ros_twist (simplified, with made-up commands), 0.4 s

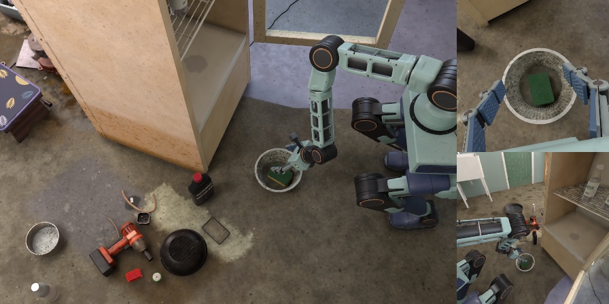R 463 -40 192, 48 -28 -84, -50 -87 0, 98. Camera 515 752 1959, 8 -42 -91, -100 -6 -6

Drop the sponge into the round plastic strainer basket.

finished: true
